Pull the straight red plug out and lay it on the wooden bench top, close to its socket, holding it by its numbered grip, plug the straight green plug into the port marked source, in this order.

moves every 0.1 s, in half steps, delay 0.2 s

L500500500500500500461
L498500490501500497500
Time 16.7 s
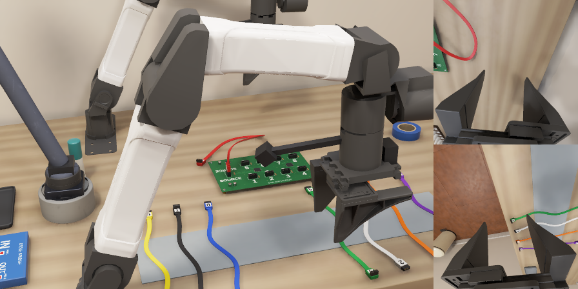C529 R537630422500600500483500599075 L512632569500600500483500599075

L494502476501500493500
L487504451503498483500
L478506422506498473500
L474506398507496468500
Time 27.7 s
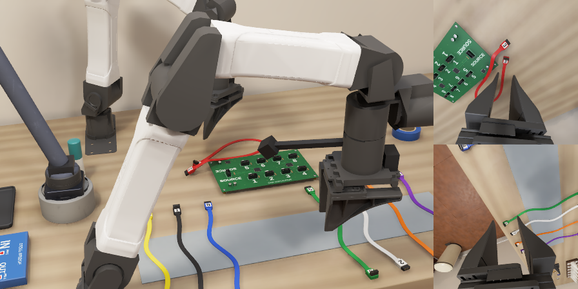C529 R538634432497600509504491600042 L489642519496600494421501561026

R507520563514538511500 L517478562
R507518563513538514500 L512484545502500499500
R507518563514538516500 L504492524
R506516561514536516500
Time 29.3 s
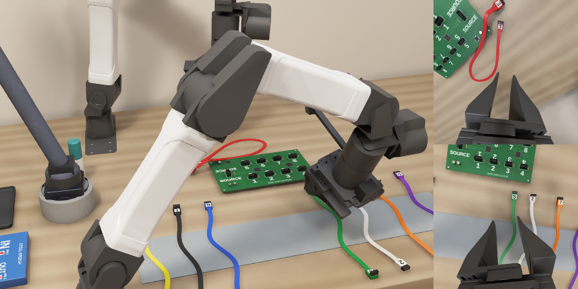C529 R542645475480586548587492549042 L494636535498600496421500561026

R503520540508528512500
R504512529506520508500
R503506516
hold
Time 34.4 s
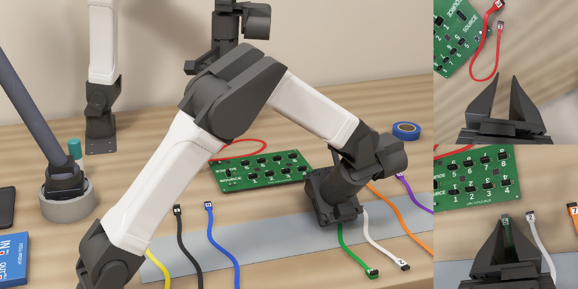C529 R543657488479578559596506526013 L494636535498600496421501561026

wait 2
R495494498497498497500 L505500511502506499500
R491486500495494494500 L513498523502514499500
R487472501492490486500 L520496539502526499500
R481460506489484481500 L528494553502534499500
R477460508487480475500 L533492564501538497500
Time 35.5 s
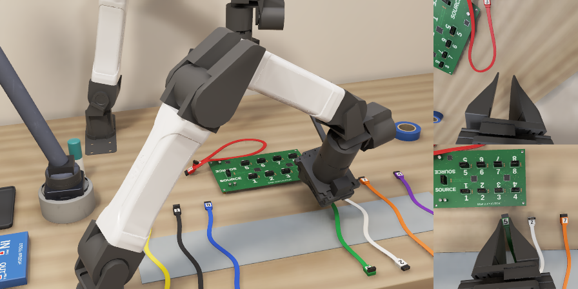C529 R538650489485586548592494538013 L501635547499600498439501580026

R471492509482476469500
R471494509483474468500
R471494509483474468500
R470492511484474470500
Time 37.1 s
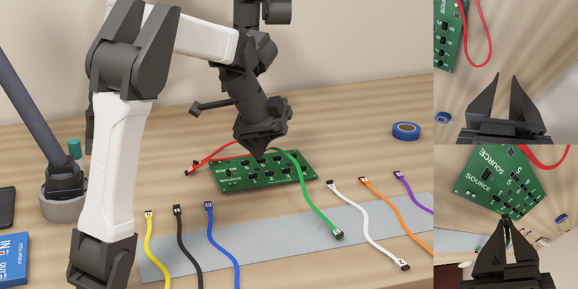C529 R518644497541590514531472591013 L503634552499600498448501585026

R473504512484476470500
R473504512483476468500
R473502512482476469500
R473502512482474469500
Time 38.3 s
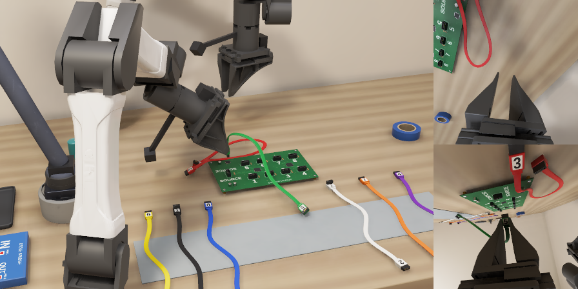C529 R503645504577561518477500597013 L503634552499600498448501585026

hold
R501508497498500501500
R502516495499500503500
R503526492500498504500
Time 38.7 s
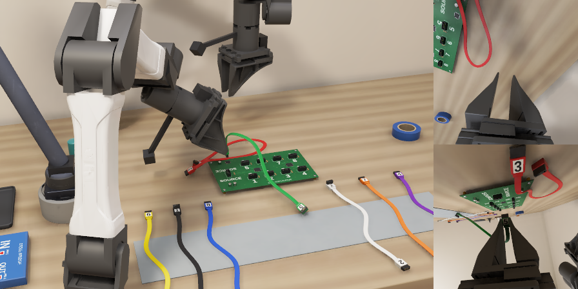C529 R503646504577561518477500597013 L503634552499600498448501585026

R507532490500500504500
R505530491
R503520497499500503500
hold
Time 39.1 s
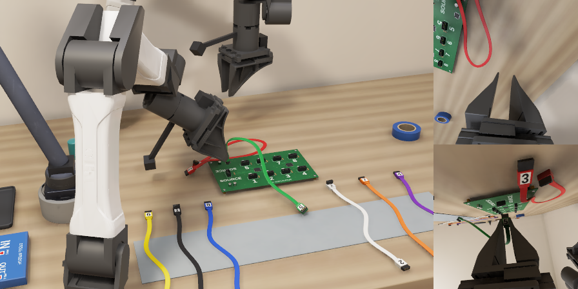C529 R503650502576563518477500597013 L503634552499600498448501585026

R502504499
hold
R500502500
hold
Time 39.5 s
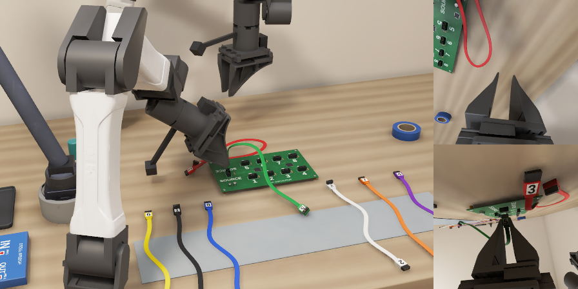C529 R503652502575563518477500597013 L503634552499600498448501585026

hold
hold
hold
hold
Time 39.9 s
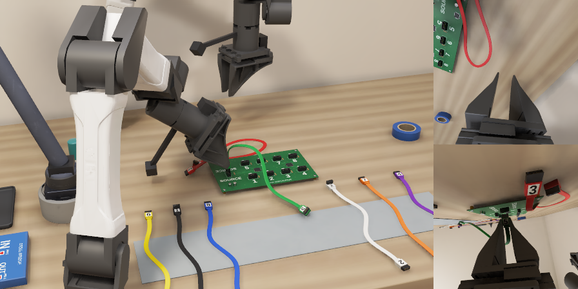C529 R503652501575563518477500597013 L503634552499600498448501585026

hold
R502502504
R500504504503500501500
R500506504
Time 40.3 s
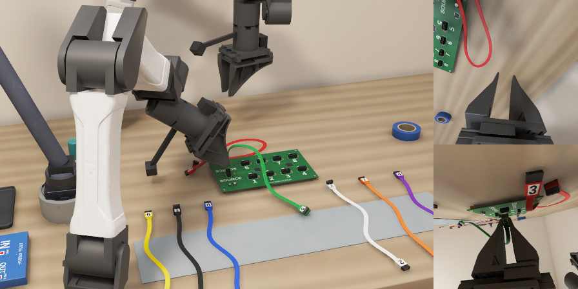C529 R503652501575563518477500597013 L503634552499600498448501585026

R498510501
R496514500499500503500
R494518496495500504500
R492522493494498507500
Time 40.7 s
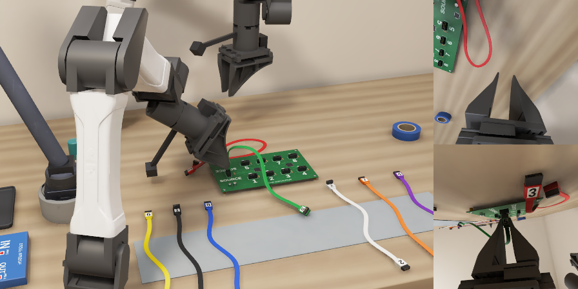C529 R503653502575563518477500597013 L503634552499600498448501585026

R489528490493498510500
R485532487492496512500
R484538483491496513500
R483540481489496514500
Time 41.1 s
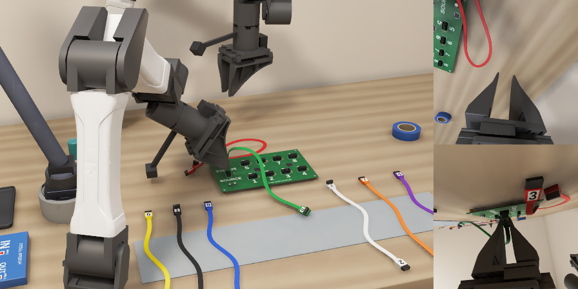C529 R503654502575564517477501597013 L503634552499600498448501585026

R480542480487496515500
hold
R480538480488496517500
hold
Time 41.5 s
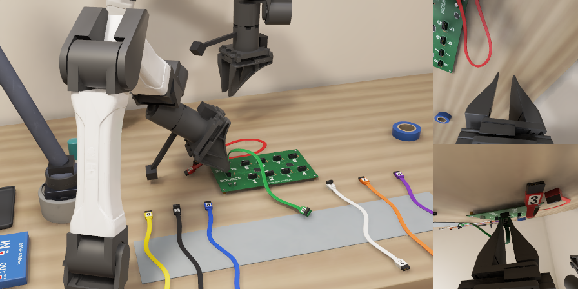C529 R503655502575564517477502597013 L503634552499600498448501585026

hold
R489518490495498509500
R497502499499500503517
R500500500500500500500
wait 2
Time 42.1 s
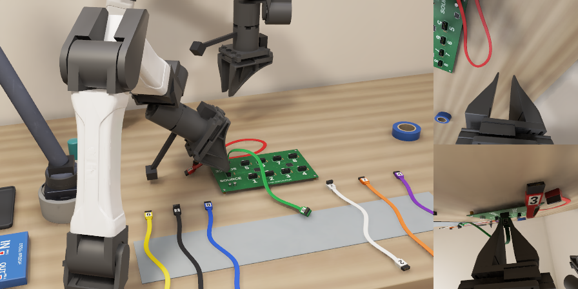C529 R504655502576563517477502597013 L503634552499600498448501585026

R497504499
R495502498
R489496496
R480486494
R473472493
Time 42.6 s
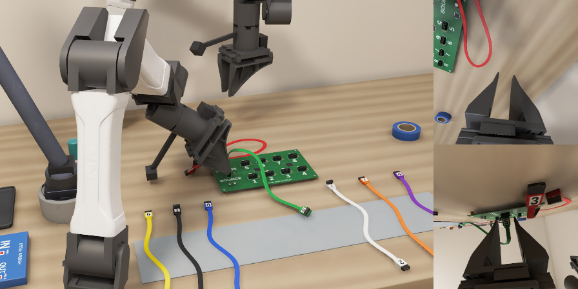C529 R503655502576563517477502597030 L503634552499600498448501585026

R470456492
R470442492
R473430493
R475428494
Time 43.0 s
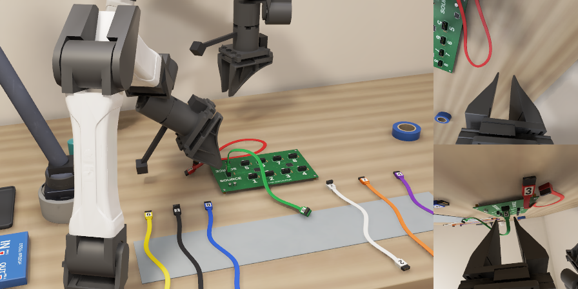C529 R497647500575563517477502597030 L503634552499600498448501585026

R481438493
R487456495
R494476496
hold
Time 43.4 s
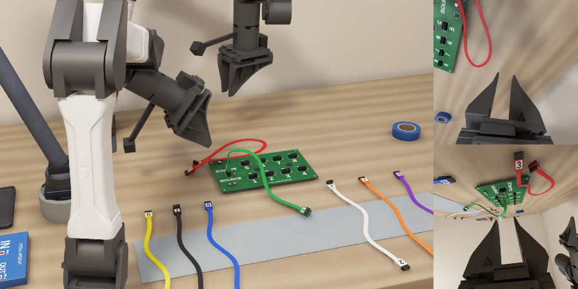C529 R494636499575564517477502597030 L503634552499600498448501585026

hold
hold
hold
hold
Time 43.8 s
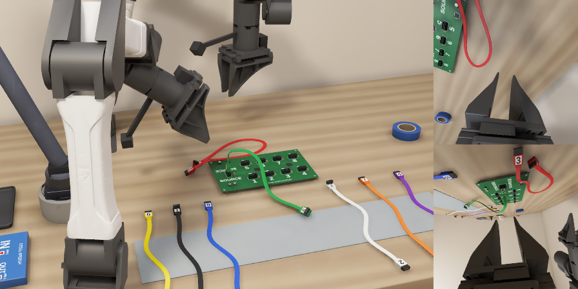C529 R493635499575564517477502597030 L503634552499600498448501585026

hold
hold
hold
hold
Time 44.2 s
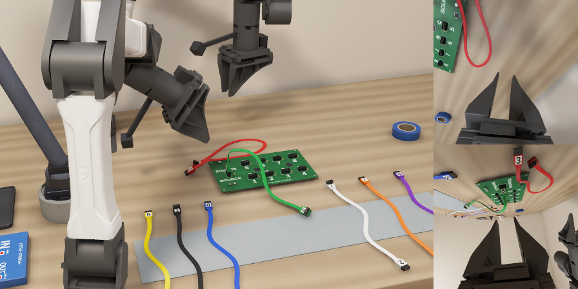C529 R493635499575564517477502597030 L503634552499600498448501585026

hold
hold
hold
hold
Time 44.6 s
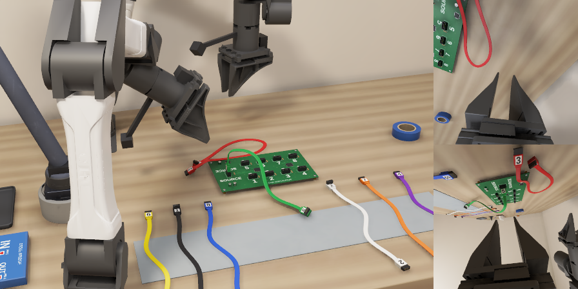C529 R493635499575564517477502597030 L503634552499600498448501585026

done
